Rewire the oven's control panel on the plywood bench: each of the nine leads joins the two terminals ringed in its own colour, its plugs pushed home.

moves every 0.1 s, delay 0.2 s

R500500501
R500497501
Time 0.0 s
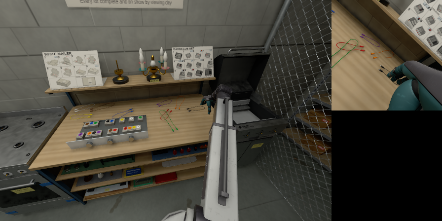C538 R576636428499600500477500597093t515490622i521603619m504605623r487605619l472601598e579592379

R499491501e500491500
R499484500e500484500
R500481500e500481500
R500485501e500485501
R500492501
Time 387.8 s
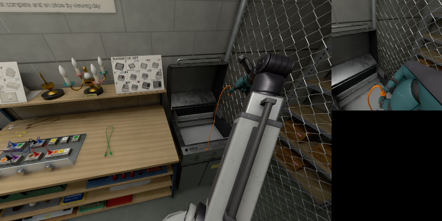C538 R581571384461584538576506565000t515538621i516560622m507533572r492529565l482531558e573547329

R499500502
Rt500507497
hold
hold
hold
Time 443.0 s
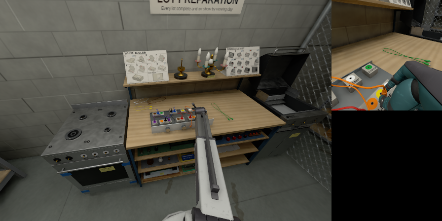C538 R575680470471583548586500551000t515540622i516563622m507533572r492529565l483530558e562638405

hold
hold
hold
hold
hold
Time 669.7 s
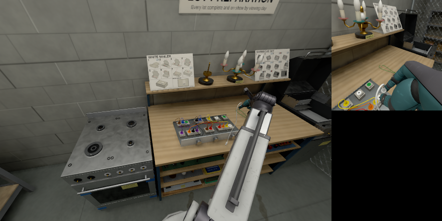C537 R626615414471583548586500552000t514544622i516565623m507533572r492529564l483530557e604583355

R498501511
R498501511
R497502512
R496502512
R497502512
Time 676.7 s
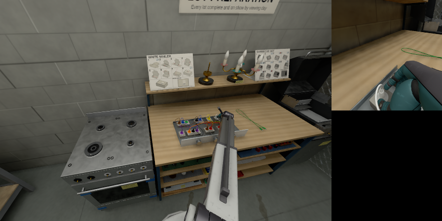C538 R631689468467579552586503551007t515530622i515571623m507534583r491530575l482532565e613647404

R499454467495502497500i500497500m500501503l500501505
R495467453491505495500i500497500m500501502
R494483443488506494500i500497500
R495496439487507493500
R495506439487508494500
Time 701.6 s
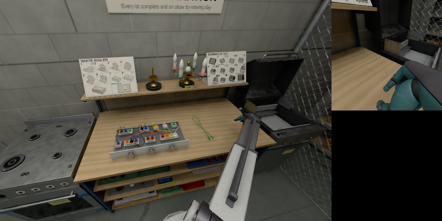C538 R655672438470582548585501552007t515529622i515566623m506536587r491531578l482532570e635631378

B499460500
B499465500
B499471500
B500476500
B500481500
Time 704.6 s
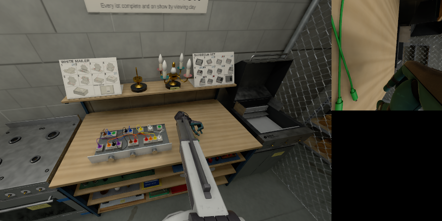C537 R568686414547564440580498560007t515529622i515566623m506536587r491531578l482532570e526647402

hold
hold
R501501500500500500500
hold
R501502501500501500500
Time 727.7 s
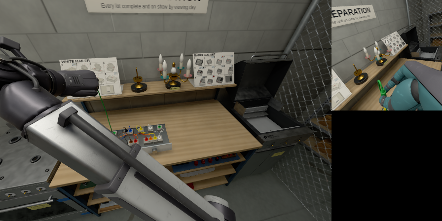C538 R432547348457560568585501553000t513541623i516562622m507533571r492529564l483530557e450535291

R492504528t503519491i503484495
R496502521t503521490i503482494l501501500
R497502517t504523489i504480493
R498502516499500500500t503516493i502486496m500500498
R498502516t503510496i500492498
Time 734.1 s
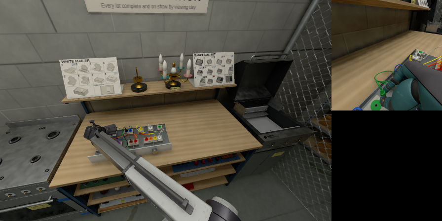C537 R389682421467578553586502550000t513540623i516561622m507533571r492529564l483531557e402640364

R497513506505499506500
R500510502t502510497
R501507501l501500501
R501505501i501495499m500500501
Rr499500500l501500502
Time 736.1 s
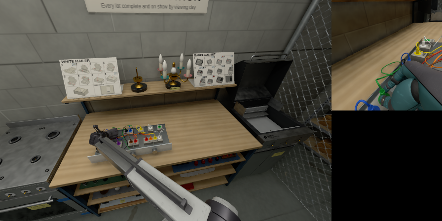C537 R387690424460571558586506551000t513541622i516562622m507533571r492529564l483531558e404651364

R501502502t501516493l501500500
R501503502t502518493i503484495
R500503501t504513495i501491497
Rt505514494i501490496
Rt504515494i501489496
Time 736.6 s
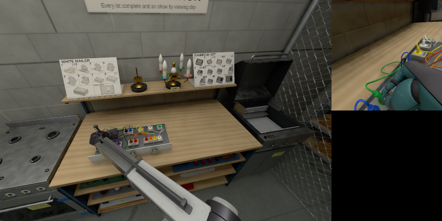C537 R387691424460571558586506551000t512546621i518555621m506534571r492529564l483531557e404651364

Rt504515493
hold
Rm501499498
Rt504513495i502490497r500500498l500500499
Rt502503499i501500500r500499497l500500498
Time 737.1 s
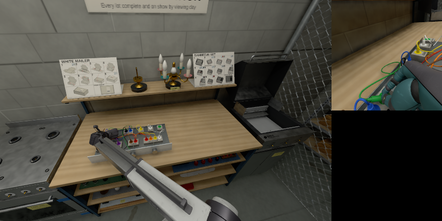C537 R387691424460571558586506551000t513546621i517555621m507534571r492529564l483531557e404651364

Rt502502499i500501500m500499500r499500500l501500502
Rt502502499m500499503r499501503l501500505
Rm500500504r499501505l501500506
R501498501t501502499m500500503l501500502
R501491501t501497500i500503501m500501503r500500503l501500502
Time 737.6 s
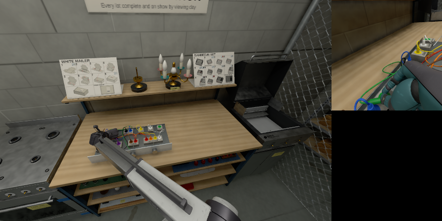C537 R387691424460571558586506551000t514545621i517557621m507533572r492529565l483530558e404651364

R502484499t501488501i499507502m500501507r500501507l500502508
R505479494t500484501i498509502m500502513
R507478490i499507501r499502505l500501507
R508480489t500493500m499502507r499501503l500501502
R507484490i500501500m499501503r500501503l500501502
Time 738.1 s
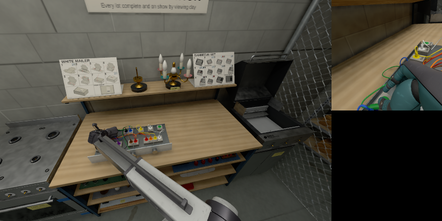C537 R388684422460571558586506551002t515533622i516565623m507535582r492530574l482532567e405646363

R505492495r500500502l500501502
Rm500500501
R501500501
Rl500500501
R500496502500499500500t500503500
R497486506498495499500t500500501i499502500l500500501
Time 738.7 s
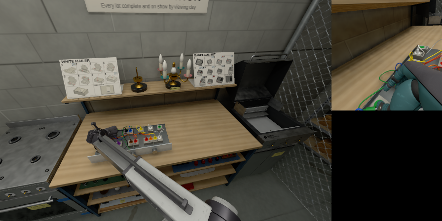C537 R390679419460571558586506551007t515529622i516566623m506536587r491531578l482532569e407641359

R495476509496490497500t500501500i499501500
R494473512494483495500t500499500i499500500
R495478513492478493500i500499500
R498491512492476491500t500499500
R501504509493476490500
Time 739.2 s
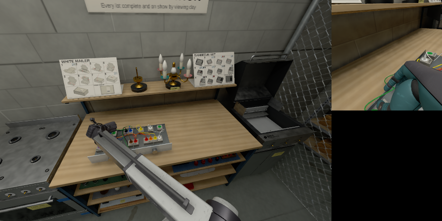C537 R387671422455576547577506563007t515530622i515567623m506536587r491531578l482532570e410631363

R504518505494478490500
R505526502495482491500
R506525501496487494500
R505517501497492496500
R503508500
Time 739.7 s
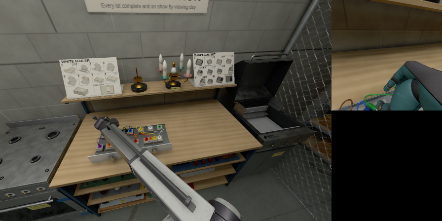C537 R388677424457589517545505589007t515529622i515567623m506536587r491531578l482532570e419631373

hold
R501500500
hold
R500501501
R499502502
R498504502
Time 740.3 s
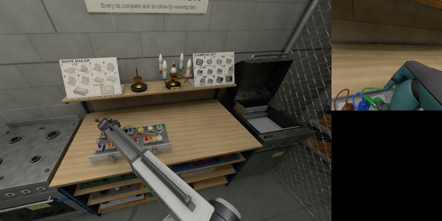C537 R389680424458590513541505591007t515529622i515567623m506536587r491531578l482532570e419633373

R498504502
R498504502
R498504502
R498505502
R498505502
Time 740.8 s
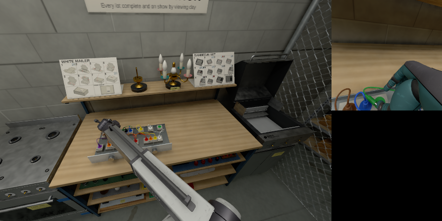C537 R387683425458590513541505591007t515529622i515567623m506536587r491531578l482532570e418635374

R498504502
R498504502
R498505502
R498505502
R498504502
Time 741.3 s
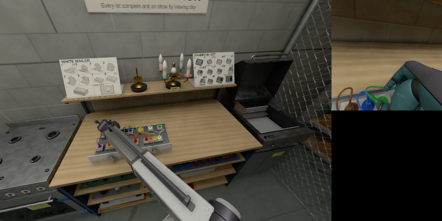C537 R386685425458590513541505591007t515529622i515567623m506536587r491531578l482532570e417637375

R498504502
R498505502
R498505502
R498504502
R498504502
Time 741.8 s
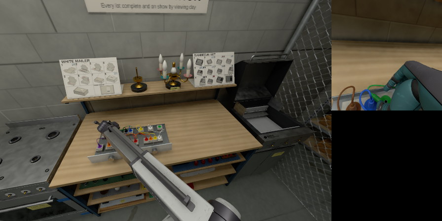C537 R384688426458590513541505591007t515529622i515567623m506536587r491531578l482532570e415639376

R498504502
R499504501
R500505501
R501506500
R501506500
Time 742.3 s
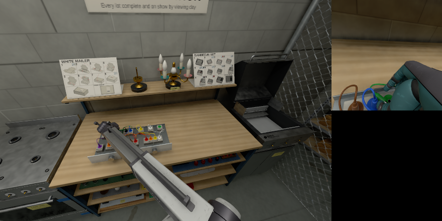C537 R383690427458590514541505591007t515529622i515567623m506536587r491531578l482532570e414642376

R501505500
R500505501
R500504501
R501504500
hold
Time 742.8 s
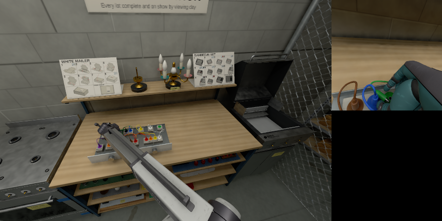C537 R383693427458590514541505591007t515529622i515567623m506536587r491531578l482532570e414644376

hold
R500500501t498498500
hold
hold
Rt498498501
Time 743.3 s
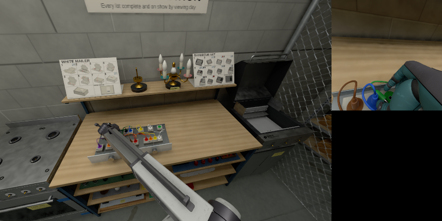C537 R383693427458590513541506591007t516529622i515567623m506536587r491531578l482532570e413644377

hold
hold
R500501503
R500502504
hold
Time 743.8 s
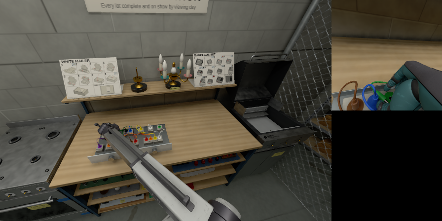C537 R383693426458590513541505591007t515529622i515567623m506536587r491531578l482532570e414644376

hold
R500503502
hold
hold
Rt500503500i500499500
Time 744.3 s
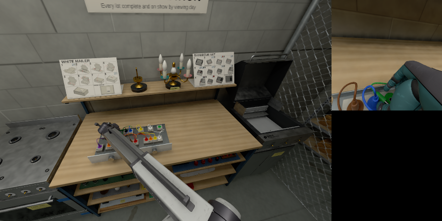C537 R383693427458590513541506591009t514527622i515567623m506536587r491531578l482532570e413644377

Rt500506500i500497500
Ri501496500
Ri501496500
Rt500506499i501495499
Rt500506499i500495499
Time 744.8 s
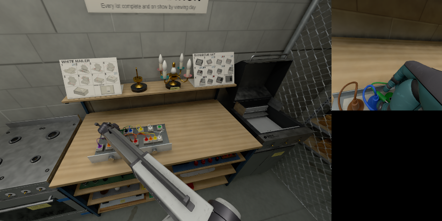C537 R383693427458590513541506591004t515530623i516563622m506536587r491531578l482532570e413644377

Rt500506499
Rt500506500i500499500
Ri500498500
Rt500506499i501497499
Rt500508499i501496499
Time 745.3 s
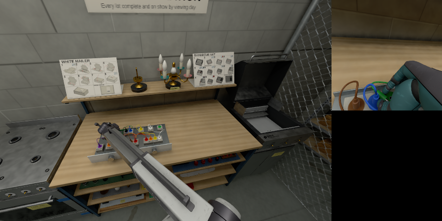C538 R386693423458590513540506591000t515532623i516559622m506536587r491531578l482532570e417644374

Rt499503499
Rt500508497m500500499r500500499l501500500
Rt501514494i501491497m500499496r500499496l501499497
Rt501520492i502485495m500498496l502499496
Rm500498496r500499496
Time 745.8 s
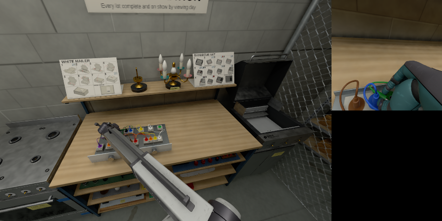C537 R383693427458590513541506591000t516535622i517556621m506536586r491531578l482532569e413644377

R501502502m501498496r500499496l502500496
R500501502t502519493i503485495m501498496r500499496l501500496
R500499502t501516494i502489496m500499496r500499496
R500496501t501510497i501495499m500499496r500499496l501499496
R501494501t501508498i499496499r500499496l500500499
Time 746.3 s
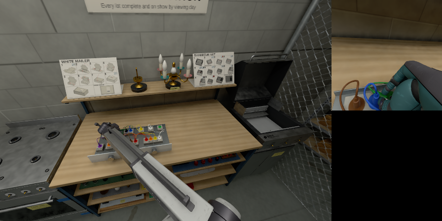C537 R383693427458590513541505591000t515536622i518554621m507533580r492530572l483531563e413644377

R501493501t501509498i500496498m500500498r500500497l500500501
R501492501t501509498m500501500r500501499
Rt501510497i501493497m500500499r500501498l500500501
Rt501511496i501492497m500499498r500500497l501500500
Rt502512496i502491497
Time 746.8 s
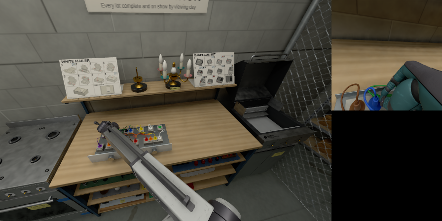C537 R383690427458590513541505591000t515541621i517552620m507534578r492530570l483531562e413641377

Rt500499501i499505502m500502510r499502509l499502509
Rt501502501i500502501
Rt500501500
R501495501t500500499i500501500m500501505
R501490500t500495499i499506501m500501503
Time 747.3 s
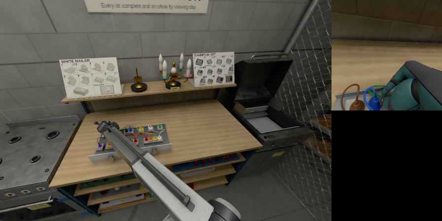C537 R383690427458590513541505591000t515540623i517555621m507535582r491531577l482532569e413641377

R509486495t500490500i498511502
R519485489t499490500i498510502m500501503
R518489491
R509494496
hold
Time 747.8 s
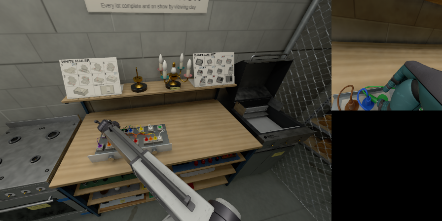C537 R388684424458590514541505591004t515531622i515564623m507536586r491532578l481533570e417636375

hold
R501499501
R501499501
Rt500502500i500499500
R499502502502500503500t501505499i501496499m500500499
R496504503505500508500t500501500i500499500
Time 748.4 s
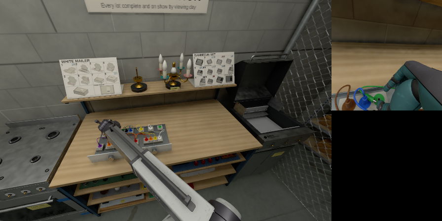C537 R389683424458590513541505591006t515529622i515566623m507536587r491532578l481533570e419635373

R494505504506500511500
R494506504506500512500t500499500
R494506505507500513500m500500501
R494507505507500512500
R496510504504500508500
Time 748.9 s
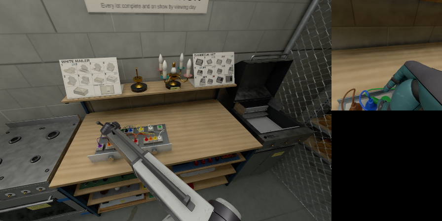C537 R386685425446582520540504591004t515531622i515565623m507536586r491532578l481533570e422641372

R499513502502500504500
R501513500
R501509500
R501506500
hold
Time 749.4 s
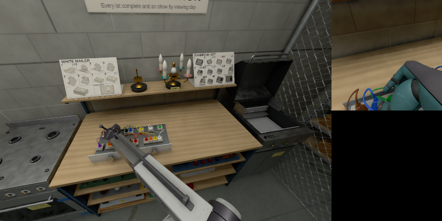C537 R383690427437573526540502592004t515531622i515565623m507536587r491532578l481533570e424650370

hold
hold
R500501501
R500503501499500500500
R500504501
R501503501
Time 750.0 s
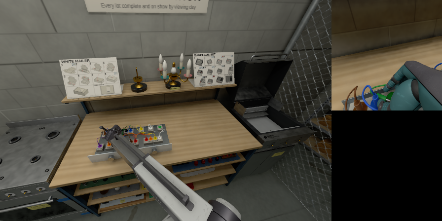C537 R383692427437573526540503592004t515531622i515565623m507536587r491532578l481533570e424652371

R501503501
R501503501
hold
hold
R500500501t498499501
Ri500499500
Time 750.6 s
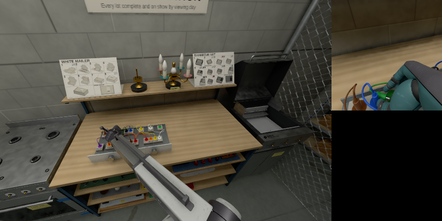C537 R383693427437573525540503592004t516532622i515565623m507536587r491532578l481533570e424653371

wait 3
Rt498499500
Rt498498500
R501502501
hold
R501502502t497498501
Ri500501500
R500502501t496498501
hold
hold
Rt496500500i500499500
Rt498504500i501496499
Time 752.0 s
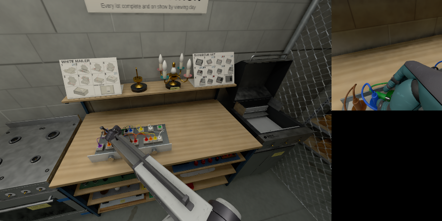C537 R383693427437573525540503592003t516532622i516564623m507536587r491532578l481533570e424653371

Rt499505500i501495499
hold
Rt498505500i499503501
Rt498506500
Rt498506499
Rt498507499i500498500
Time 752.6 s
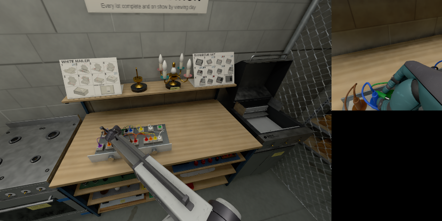C537 R383693427437573525540503592000t517534623i516562622m507536587r491532578l481533570e424653371

Rt498508499i501496499
Ri501495499
Rt498505499
Rt498507496m500500499r500499499l501500500
Rt499514494i501490498m500498496r500499496l501499497
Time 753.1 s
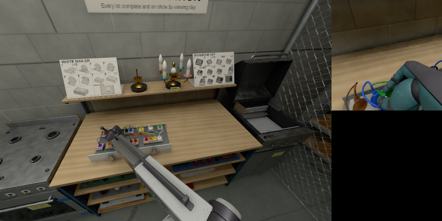C538 R387693423436573525539503592000t517538624i516561622m507536587r491532578l481533570e428653368

Rt500520491i503484496l502499496
Rm500498496r500499496
R501501502t500521491i503483495m500498496r500499496l502500496
R500499502t500522491m500498496r500499496l501500496
R500497503m500498496r500499496
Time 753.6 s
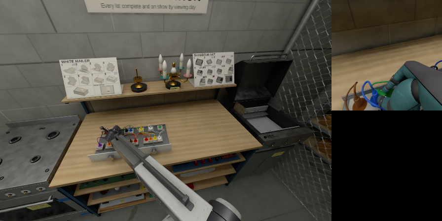C537 R383694427437573525540503592000t518538623i518559622m506535583r491531575l483531566e424653371

R500494503t500523491i501484495m500499496r500499496l501499496
R501492503t501519493i500489496m500499496r500499496l501500496
R502492503t502518494i500493497m501499496r500499496
R501494503t502516495i501495498m501499496r500500496l501500500
Rt501513495i501493497m501499496l500500502
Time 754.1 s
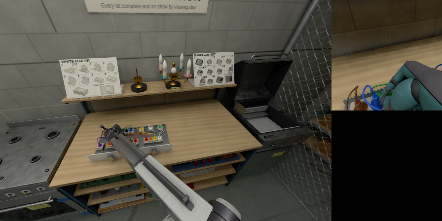C537 R383690428437573525540503592000t515542622i517552620m506534580r491529569l484531559e424650372

R501499501t502514494i502491497
Rt502515493i502489496l500500501
Rt502517492i502488495m500499496r500500497
R501498501t502515493i501490496m500499497r500500498
R501494501t501505496i500499499m500499501r500501503l501500504
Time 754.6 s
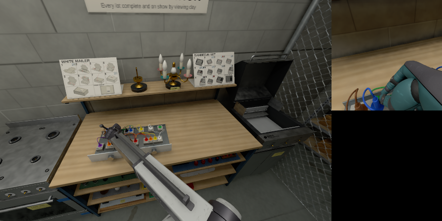C537 R384690428437573525540503592000t515543622i518552620m506535579r492529568l483531559e424650372

R504490498t501492499i499509502m500500505l500500505
R511490493t500487500i498513503m500501504r500502509l499501510
R513492492
R508496496m500501505
Rr500501502
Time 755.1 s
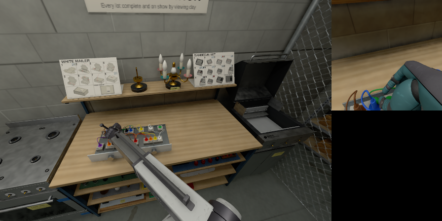C537 R386686426437573526540503592000t515535621i516562622m506536582r492530574l482531566e426647370

Rl500501502
Rt501500500
R501500500t501501500i500499500
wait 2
R497504503500500501500
R493507505501501502500
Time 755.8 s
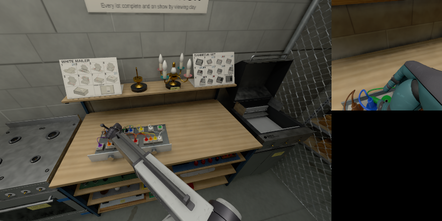C537 R387686425437573525540503592004t515531622i515564623m506536587r492532578l482532570e428646369

R491509505501501502500
R492509505501501502500
R496509504
R500509502
R501508500
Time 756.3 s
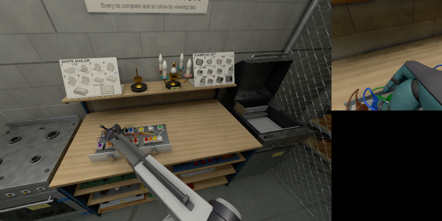C537 R383690427435571527541503591004t515531622i516564623m506536587r492532578l482532570e425650370

R501506500
R501504500
R501502501
R501501501
hold
